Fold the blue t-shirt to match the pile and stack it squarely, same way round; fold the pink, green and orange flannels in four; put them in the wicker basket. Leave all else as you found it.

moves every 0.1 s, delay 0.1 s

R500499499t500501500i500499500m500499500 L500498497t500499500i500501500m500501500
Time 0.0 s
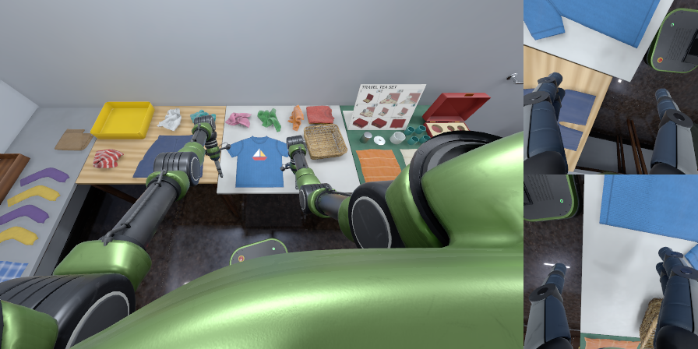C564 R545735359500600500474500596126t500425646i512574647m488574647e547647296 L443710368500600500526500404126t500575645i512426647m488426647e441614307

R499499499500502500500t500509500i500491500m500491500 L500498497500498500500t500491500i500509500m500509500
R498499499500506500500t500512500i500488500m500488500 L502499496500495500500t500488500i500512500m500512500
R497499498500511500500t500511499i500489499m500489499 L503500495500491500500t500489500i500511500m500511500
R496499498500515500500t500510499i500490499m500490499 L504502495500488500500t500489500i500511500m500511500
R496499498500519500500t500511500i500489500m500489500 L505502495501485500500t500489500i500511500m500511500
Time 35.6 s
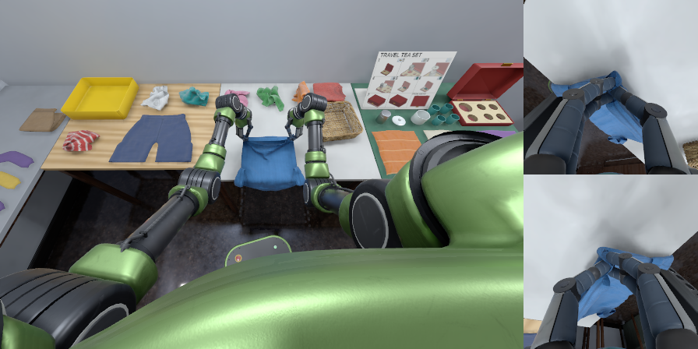C564 R540684391499599486564489424000t500491644i512502646m488502646e550645300 L480684391500599486565510575000t500508645i512499646m488498646e454623299

hold
hold
hold
hold
hold
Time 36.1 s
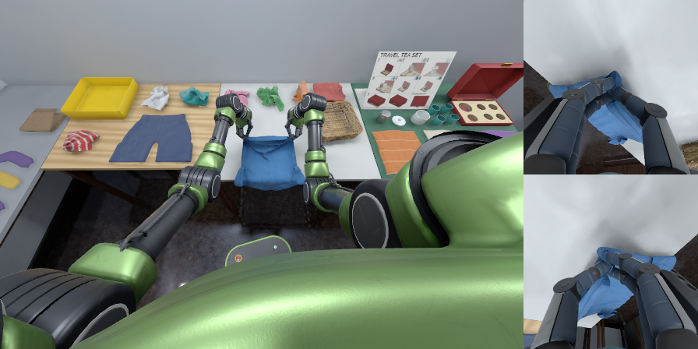C564 R540684391499599486564490424000t500491644i512502646m488502646e550645301 L480684391500599487565510575000t500508645i512499646m488498646e454623300

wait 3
R499499498 L499499497
R498499497 L498499496 B501499499
R497499496 L497499495500499500500 B503499498
R497499496 L496499495 B504499498
R496499495 L495499494 B504499498
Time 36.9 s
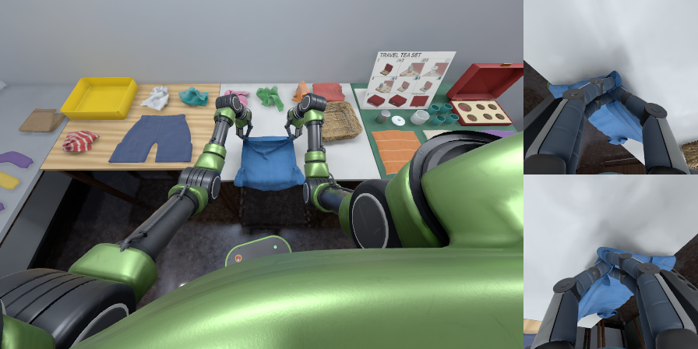C564 R539684391499599486564490424000t500491644i512502646m488502646e550646301 L480684391500599487565510576000t500508645i512499646m488498646e454624299

R495499494499499499500 L494499492 B505498497
R494499492 L494499490500499500500 B506498496
R494499491500499500500 L494499489 B507497496
R493500490500499500500 L493499489 B507497496
R492499489 L492499487500499500500 B508497495
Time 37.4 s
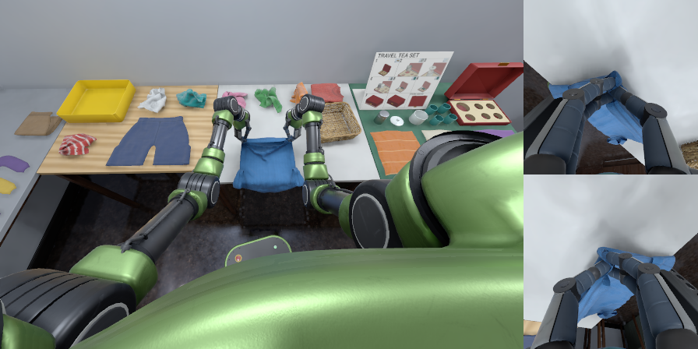C564 R537684388500599486565489425000t500491644i512502646m488502646e549647298 L478684387500599486564510576000t500508645i512499646m488498646e453628295

R491499489500499500500 L491499486500498500500 B509497495
R490499488500498500500 L490499484 B510496494
R490499487 L489499484 B511496494
R490499486500498500500 L490499483500499500500 B511496493
R489499485 L489499482500498500500 B512496493
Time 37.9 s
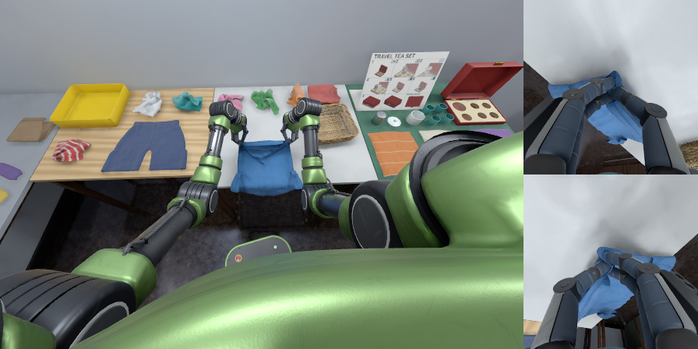C564 R533684384500599486566489426000t500491644i512502646m488502646e548648295 L474683382501599487562510578000t500508645i512499646m488498646e451634290

R488499484500498500500 L489500480 B512495493
R488499483500498500500 L488500479500498500500 B513495493
R488499483500498500500 L488500479500498500500 B514495492
R488499482500498500500 L487499478499498500500 B514495491
R487499482500498500500 L487499477499498500500 B514494491
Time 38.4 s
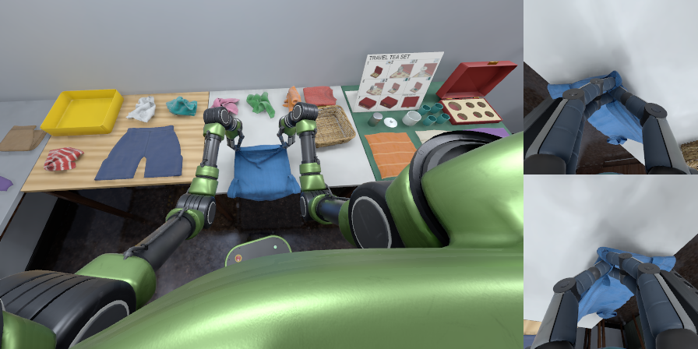C564 R529684377501599486568489428000t500491644i512502646m488502646e547650290 L469684374501599487560510579000t500508645i512499646m488498646e449640282

R487499481500498500500 L487499476500498500500 B515494491
R487499480500498500500 L487499475500498501500 B516494491
R486499480500498500500 L487500475500497501500 B516494491
R486500480500498500500 L486500475 B516494491
R486500479500497500500 L487499474500497500500 B516494490
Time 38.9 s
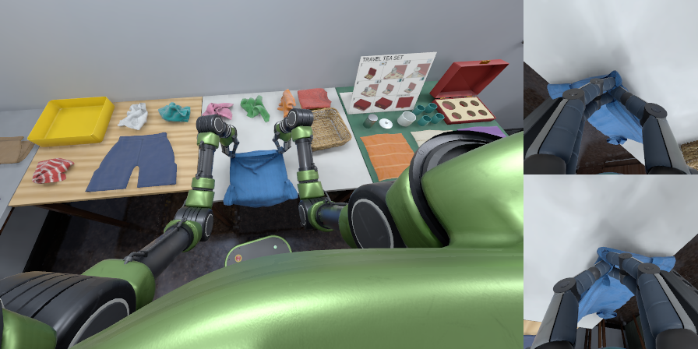C564 R523684370501599486570489430000t500491644i512502646m488502646e546652283 L464684364501599487557510581000t500508645i512499646m488498646e447645273

R487500479 L487499474 B516494490
R487499478500497500500 L487499473499498500500 B516494490
R487499478 L487500473499498500500 B517494490
R486499478499498500500 L487500473500497500500 B517493490
R486499479499498500500 L487500473500497500500 B517493490
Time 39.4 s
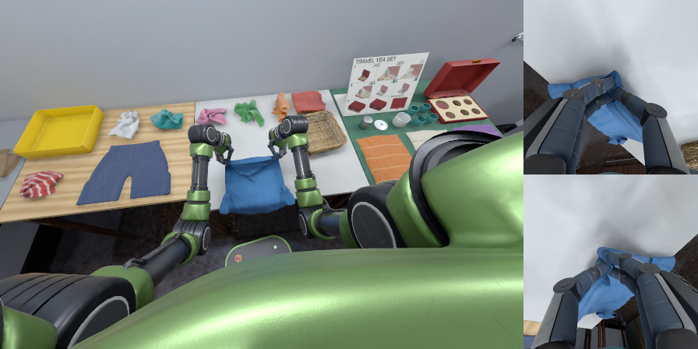C564 R517684361502599486573489432000t500491644i512502646m488502646e546654277 L458684354502599486555510583000t500508645i512499646m488498646e445650263

R487499478500497500500 L488500473 B517494490
R487499478500497500500 L488499473500498500500 B517494490
R487500477500497500500 L488499473500498500500 B516494490
R487499478 L488499473500497500500 B516494491
R489500478500498500500 L489499473 B516494491
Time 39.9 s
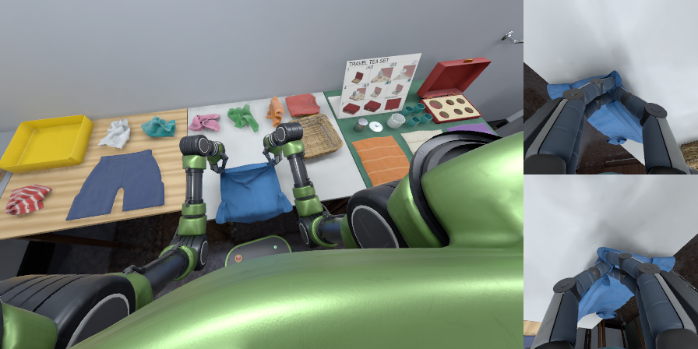C564 R512684352503599486575489435000t500491644i512502646m488502646e547654270 L453684343502599487552510585000t500508645i512499646m488498646e443653252

R489499479500498500500 L489499473499497500500 B516494491
R489500479500498500500 L489500474 B516494490
R489499479500498500500 L490500475500498500500 B516494491
R489499479500498500500 L490500475500498500500 B515494491
R490499480500497501500 L491499476500498500500 B514495491
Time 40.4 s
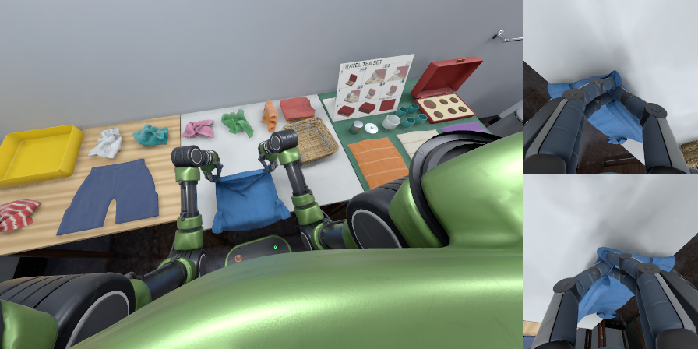C564 R507684344503599486577489437000t500491644i512502646m488502646e548655265 L448684332503599487549510587000t500508645i512499646m488498646e443654242

R491500480 L491499476500498500500 B514495491
R491499481500498500500 L492499476500498500500 B514495492
R491500482500498500500 L492500478500498500500 B513495493
R492499484500498500500 L493500479499498501500 B512495493
R493500483 L493500480 B511496493
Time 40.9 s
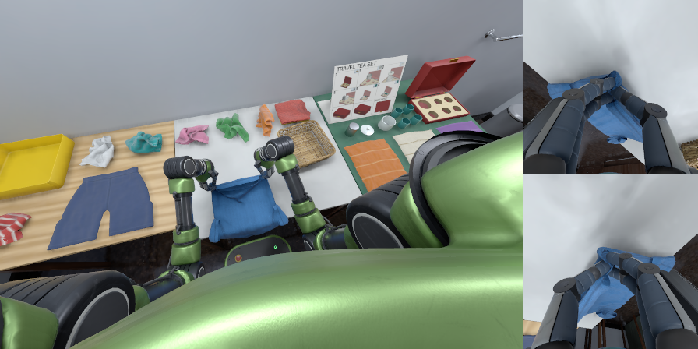C564 R503684336503599486579489440000t500491644i512502646m488502646e550655260 L445684323504599487546510588000t500508645i512499646m488498646e443655233

R493500484500498500500 L494499481500498500500 B511496493
R493500485 L494499482500498500500 B510496494
R493499486 L494499483 B510496495
R495499487500499500500 L495500485 B509497495
R495499488 L496500486500499500500 B508497495
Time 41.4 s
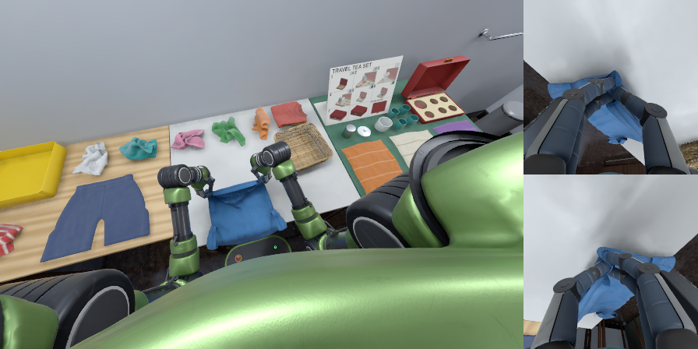C564 R500684331503599486581489442000t500491644i512502646m488502646e552655257 L442684316503599487544510589000t500508645i512499646m488498646e444655227

R496499489500499500500 L496500487 B507497495
R496499490500499500500 L497499487500499500500 B507498496
R497500491 L497499489500499500500 B506498497
R497500492500499500500 L497499491 B505498498
R498500493 L497500492500499500500 B504498498
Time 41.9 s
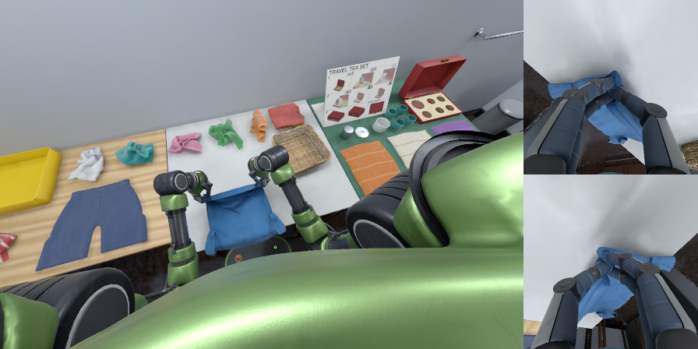C564 R498684327504599486581489443000t500491644i512502646m488502646e553655255 L441684311504599487543510590000t500508645i512499646m488498646e445655222

R499499495 L499499494 B503499498
R499499496 L499500495
B501500499
hold
hold
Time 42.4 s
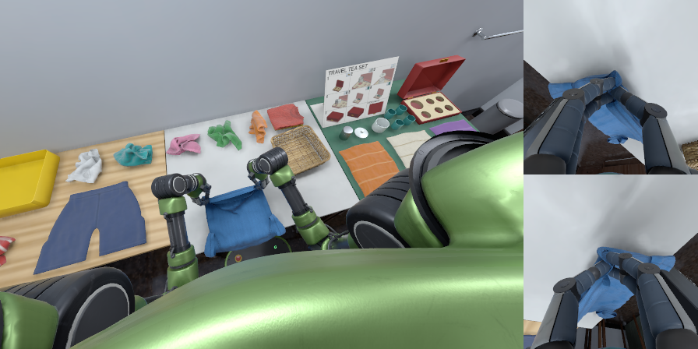C564 R497684325504599486582489443000t500491644i512502646m488502646e553655254 L440684309504599487542510590000t500508645i512499646m488498646e445655220

L500499499
hold
hold
hold
R499500503 L499500503
R498502507499500500500 L498502508499500500500
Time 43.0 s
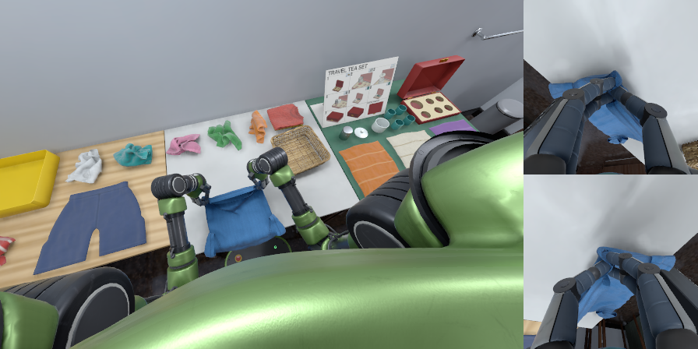C564 R497684325504599486582489443000t500491644i512502646m488502646e553655254 L440684309504599487542510590000t500508645i512499646m488498646e445655220

R496504514498500499500 L496504514498500500500
R495505518497500499500 L494505518497500499500
R493506522497500499500 L493506522497500499500
R493507523497500499500 L493507524497500499500
R492507524497500499500 L493508525496500499500
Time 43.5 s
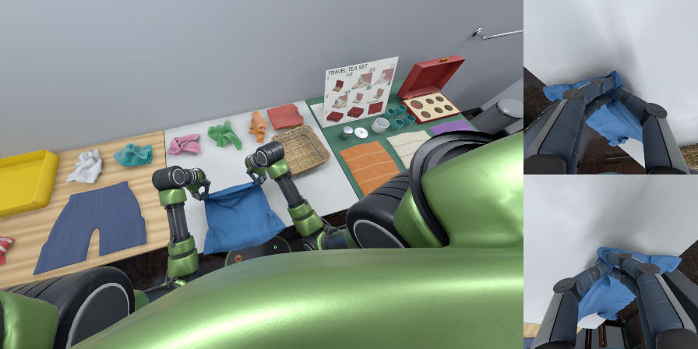C564 R495686333505598482582486444000t500491644i512502646m488502646e548655262 L438686317505598483542514590000t500508645i512499646m488498646e444655230

R492507524496499499500 L493508524496500499500
R493508525496499499500 L492508525496499499500
R493509525496500499500 L492509525497499499500
R493509525497500499500 L493509525497500499500
R493509524497500499500 L493509524497500499500
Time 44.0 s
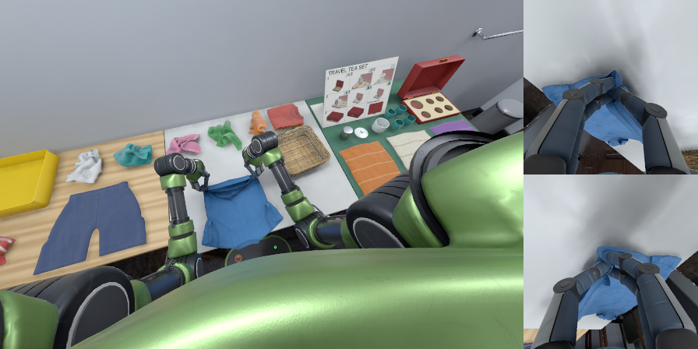C564 R492690343507597477582481445000t500491644i512502646m488502646e542654273 L434690327507597477542518589000t500508645i512499646m488498646e441654242

R493509524497500499500 L493509524496500499500
R493509524496500499500 L493509524496500499500
R493509524496500499500 L493510525495500499500
R493510525495500499500 L493510525495500499500
R494510524495500499500 L493510524495500499500
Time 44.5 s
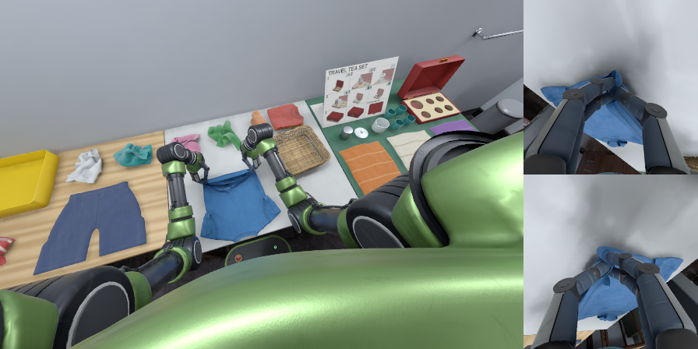C564 R489694353508595471581476447000t500491644i512502646m488502645e537651284 L431694338508595470543524587000t500508645i512499646m488498646e438651255

R494511524495500499500 L493510524495500499500
R494511524495500499500 L494511524495500499500
R493511524495500498500 L494511524495500499500
R493511523495500498500 L494511522496500499500
R494510521496500499500 L494510521496500499500
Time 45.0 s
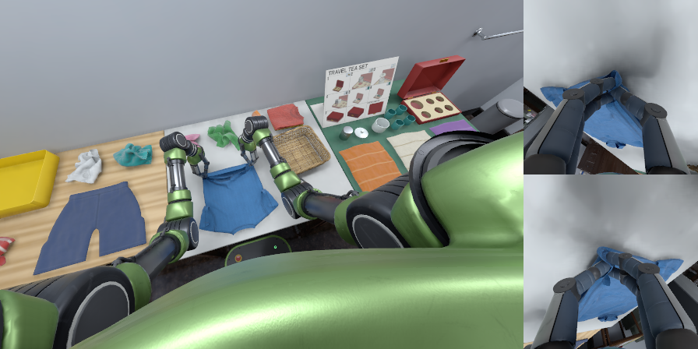C564 R486699364510592463581470449000t500491644i512502646m488502645e532645297 L429699348510592463543530585000t500508645i512499646m488498646e435646269

R496509517497500499500 L495509517497500499500
R497506512498500499500 L496506513497500499500
R498504507 L498504507
hold
hold
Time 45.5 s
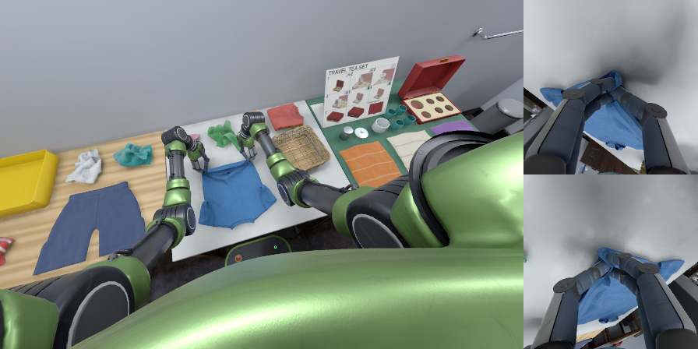C564 R485702369512591459580467450000t500491644i512502646m488502645e529641304 L427702353511590459544533584000t500508645i512499646m488498646e433642276

hold
hold
R501499499 L500499499
R501499500t500523487i500483490m500485491 L500499499501500500500t500477487i500517490m500515491
R500499500501500501500t500506496i500501497m500502498 L501499500502499501500t500494495i500499497m500499498
R499500501503501501500t500486500i500520500m500519501 L501500501504499501500t500515500i500483500m500485500
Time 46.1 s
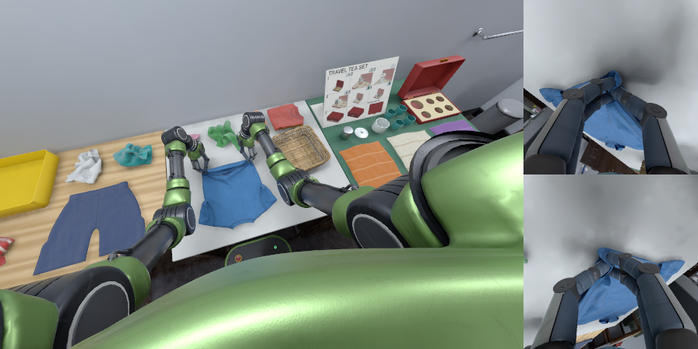C564 R485702369511591460580468450000t500491644i512503646m488503645e529641304 L427702353511591460543532584000t500508644i512498646m488497645e433642276

R498500501506501502500t500478501i500522500m500526501 L502500503505498502500t500521501i500477500m500479501
R497501502507502502500t500476502i500525501m500526501 L502500504507498502500t500524502i500473501m500474502
R496501502508502502500t500488501i500515501m500514501 L502501504508498503500t500513501i500483501m500483501
R496501503509502502500i500507500 L502501504508498503500t500505500i500492500m500492500
R496500503509502502500i500502500m500501500 L503501504509498503500
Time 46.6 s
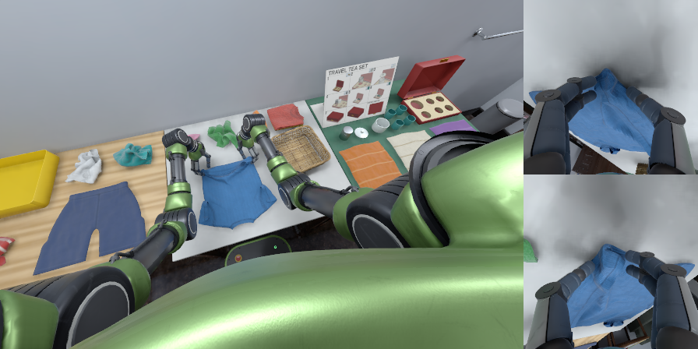C564 R483703370508595469580475445045t500468645i512530646m488530647e530643300 L428703355509595469540525588044t500532645i512470647m488470646e434645272

R496501502509502502500t500501500 L503501505509498503500
R496501503509502502500 L503501504509498503500
R496501503509502502500 L502501505508498503500
R497501503509502502500 L502501504508498503500
R497501503509502502500 L502501505508498503500
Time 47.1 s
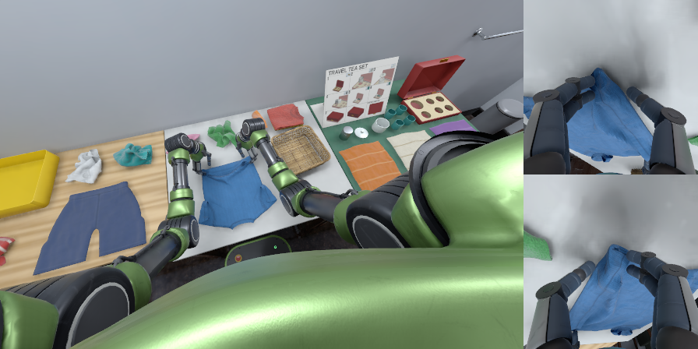C564 R481703372505598481579485440044t500469645i512530646m488530646e532646295 L429703358506598481536516592044t500532645i512470646m488470646e436647267

R497501502508502501500 L502501504508498503500
R497500502507502501500 L502500504508498503500
R497500501506502501500 L502500502506498502500
R498501500505501501500 L502500501504499502500
R499500500
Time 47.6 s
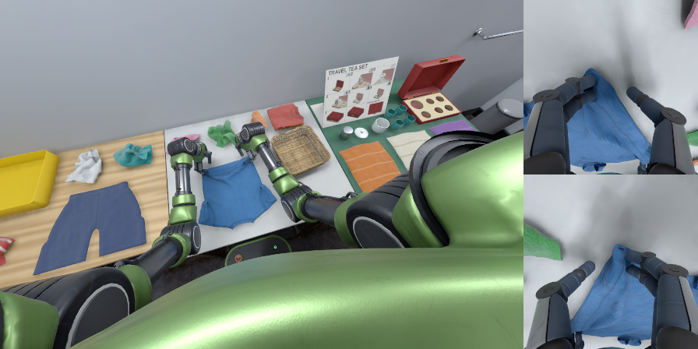C564 R480704374503600491577492437044t500469645i512530646m488530646e533648291 L429704360503600491534508594044t500532645i512470646m488470646e437649263

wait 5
R501499499
hold
L501500500
hold
hold
hold
R501500502501501501500 L499499501502499500500
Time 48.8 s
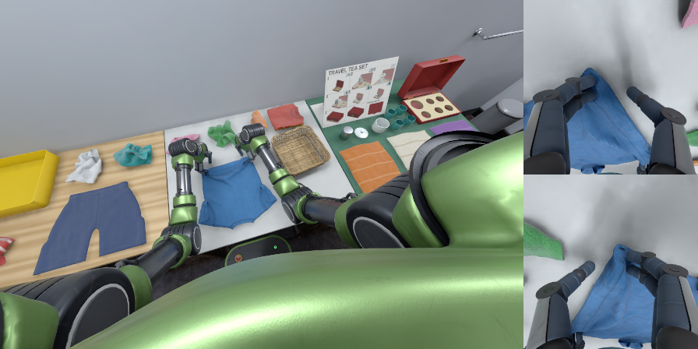C564 R480704374503600492577493437044t500469645i512530646m488530646e533648291 L430704360502600491534508594044t500532645i512470646m488470646e438649263

R501500504503502501500 L498499503504499501500
R501500507506502502500 L497499505506498501500
R500499509508503502500 L496498508508497502500
R500499511509503502500 L495499510509496503500
R500499513509504502500 L494499511509496503500
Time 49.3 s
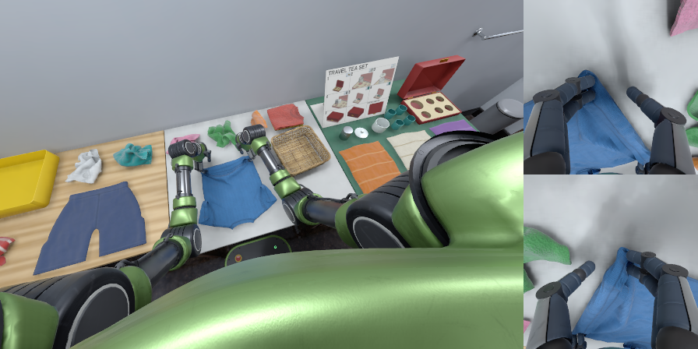C564 R480704377500600499575500434044t500469645i512530646m488530646e534649289 L428704363500600500530500595044t500532645i512470646m488470646e438650261

R500499514508503502500 L494499512508497502500
R499499515506502502500 L493499512506498502500
R500499515505501502500 L493499513505499501500
R500499515504501502500 L493498513504499501500
R500499514504501501500 L494498513504499501500
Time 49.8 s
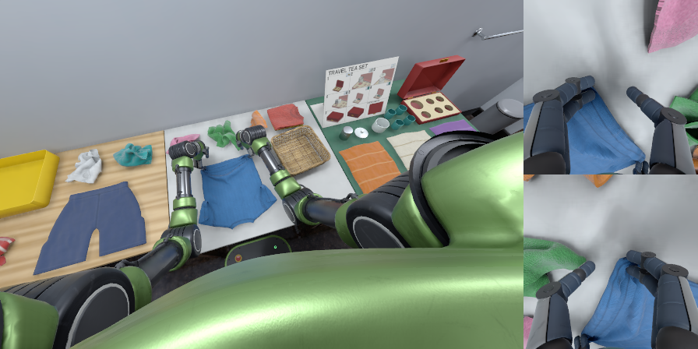C564 R480704384498600508573508432044t500469645i512530646m488530646e534648290 L425704369498600508528493596044t500532645i512470646m488470646e438649262

R499499514504501501500 L494499512504499501500
R499498514504501501500 L494499512504499501500
R500498514504501501500 L494499512504499501500
R500498514504501501500 L494498512504499501500
R500499512503501501500 L494498511504499501500
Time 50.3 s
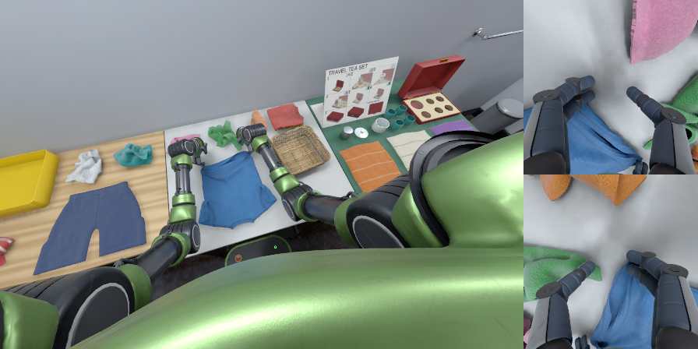C564 R479704390496599514572512431044t500469645i512530646m488530646e533647293 L423704374496599514526488596044t500532645i512470646m488470646e437648265

R500498510503501501500 L495499509503499501500
R500498508 L496499507
hold
hold
L500499500
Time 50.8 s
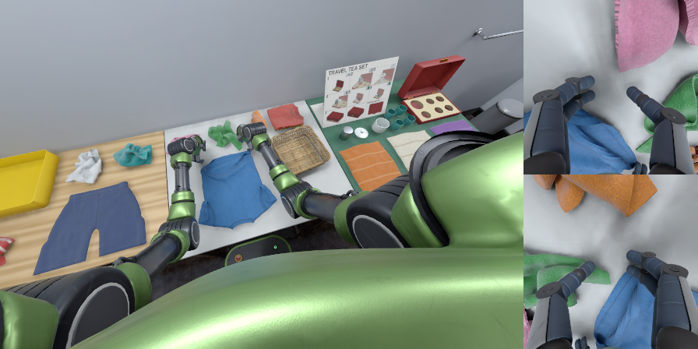C564 R479704394496599516571514431044t500469645i512530646m488530646e532646295 L421704377496599516525485596044t500532645i512470646m488470646e436647266

hold
hold
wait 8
R499493497500499502500 L502493497501499498500
R497486493498498504500 L503486495501499496500
R495481488497497506500 L505481492501498494500
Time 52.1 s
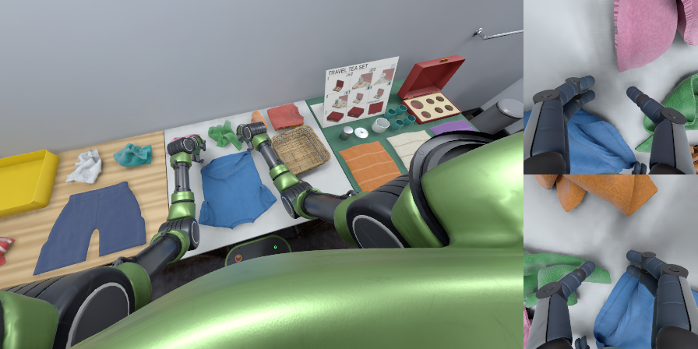C564 R479702393494599516571515432044t500469645i512530646m488530646e533647294 L421702377497599517525485596044t500532645i512470646m488470646e436648266

R492481483496496507500 L508481488500497493500
R489487477 L513487482500497494500
R486493470498497503500 L519493476500496496500
R482497464 L524497470500496499500
R481498462500498500500 L528499466500496500500
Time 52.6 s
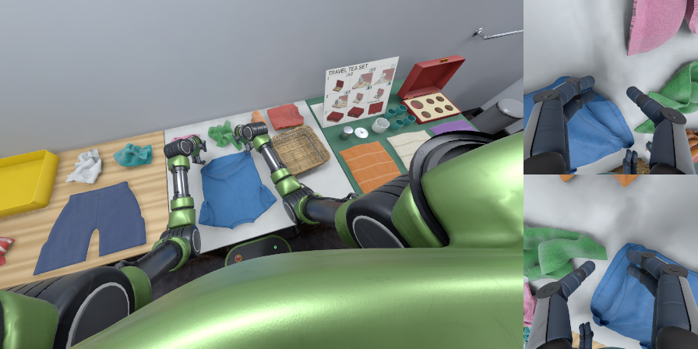C564 R474697383487598512573517434044t500469645i512530646m488530646e534649288 L427697369503598517519483597044t500532645i512470646m488470646e438651258

R482499463500498500500 L528499465500497500500
R485501466 L526500468500497500500
R489506473 L521506474
R493513480 L516513480
R496518487 L511519486
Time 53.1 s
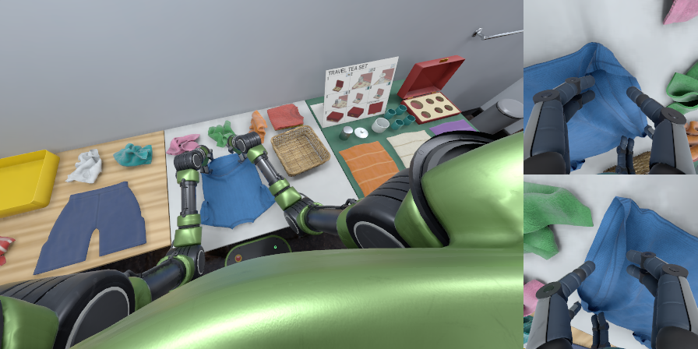C564 R467699371487598512574517436044t500469645i512530646m488530646e535651281 L437699358502598517515482597044t500532645i512470646m488470646e442654245

R498520492500499500500 L507519490
R499513497 L503513496
R500507500 L499507501
R500502504 L495502505
R500500506 L493500508
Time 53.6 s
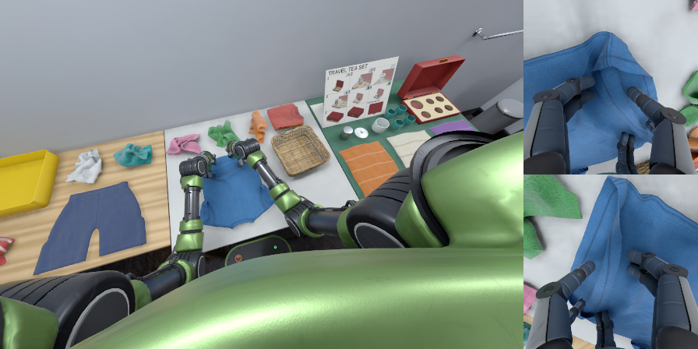C564 R467704369487598511575517436044t500469645i512530646m488530646e536652280 L438704356502598517515483597044t500532645i512470646m488470646e442654243

R499499508 L491500510
R499499509 L490500511
R499499510 L489499512500499500500
R499499510 L490499512
R499499509 L490499512
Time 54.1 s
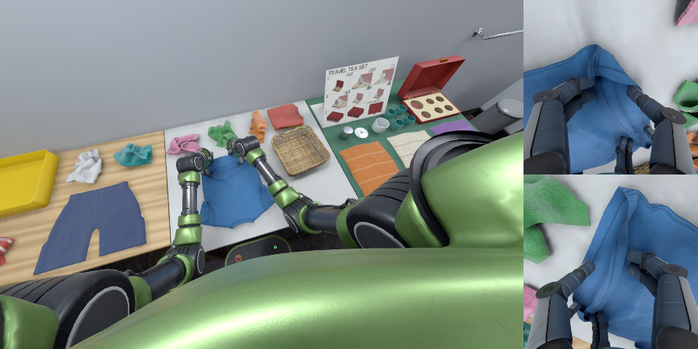C564 R466704373487598511575517436044t500469645i512530646m488530646e534651283 L434704361502599517514483597044t500532645i512470646m488470646e441653248

R499499509 L489499511
R499500509 L489499511
R499499510 L489499512
R499499510 L489500512
R499499510 L489499512
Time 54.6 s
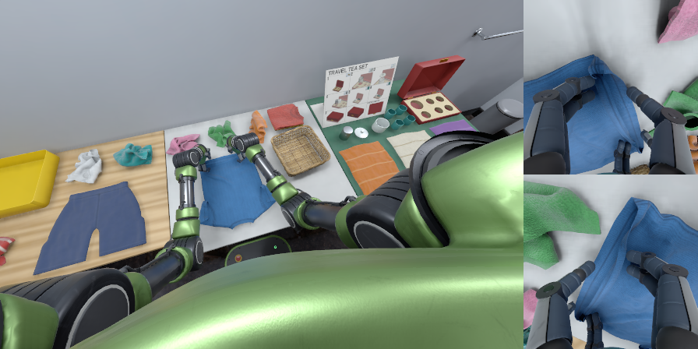C564 R466704378487598511575517436044t500469645i512530646m488530646e532649287 L429704366502599517514483597044t500532645i512470646m488470646e439652254

R499500509 L489499511
R499499510 L490499511
R499499510 L489499511
R499499510 L489499511
R498499509 L489498512
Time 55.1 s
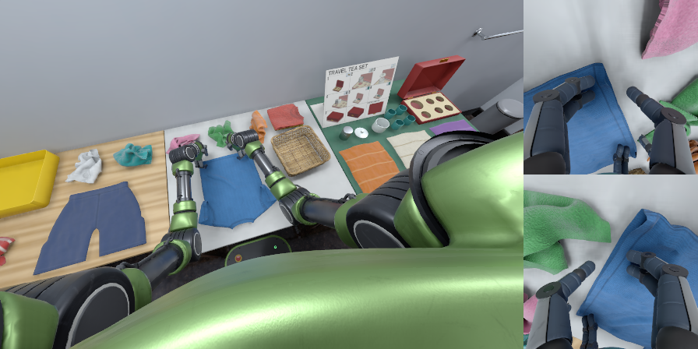C564 R465704382487598511575517436044t500469645i512530646m488530646e531648291 L424704371502599517514483597044t500532645i512470646m488470646e438650260

R498499509 L489499511
R498499509 L489499511
R499499510 L489500511
R499498510 L490499510
R499499508 L490499510
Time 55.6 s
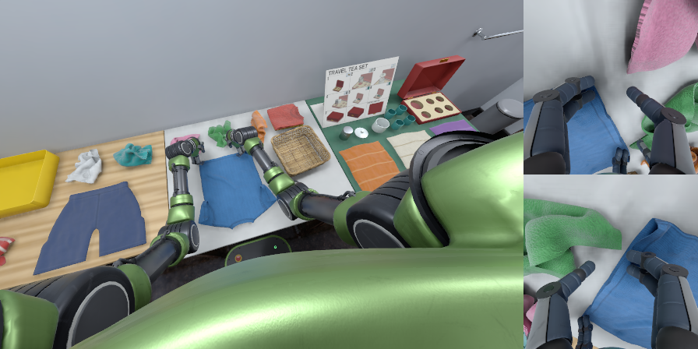C564 R464704386487598511575517436044t500469645i512530646m488530646e529646294 L420704376502599517514483597044t500532645i512470646m488470646e435648265

R499499507 L492499507
R499499505 L493498506
R500499503
L499499501
hold
